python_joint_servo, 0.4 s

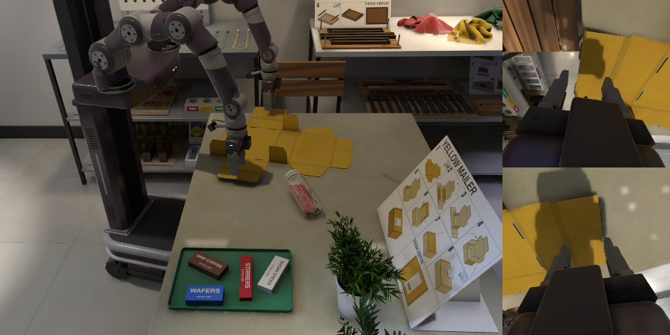R joints 6 53 16 85 -3 25 -3, 494 -240 798, 0 -2 -100, 0 -100 2, 60. L joints 6 54 14 88 -5 24 -1, 488 238 797, 0 3 -100, 1 -100 -3, 60. Torso joints 710. Base. Camera 890 -1396 1628, -24 79 -57, 96 27 -3
right.servo_j([0.106, 0.927, 0.285, 1.489, -0.058, 0.439, -0.055])
right.gripper.move(0.060)
left.servo_j([0.098, 0.934, 0.253, 1.540, -0.080, 0.415, -0.011])
left.gripper.move(0.060)
torso.move(0.710)
base.move(0.000, 0.000, 0.000)

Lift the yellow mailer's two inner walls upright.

right.servo_j([0.147, 1.013, 0.293, 1.429, 0.187, 0.420, -0.319])
right.gripper.move(0.075)
left.servo_j([0.139, 1.025, 0.258, 1.477, 0.172, 0.396, -0.284])
left.gripper.move(0.075)
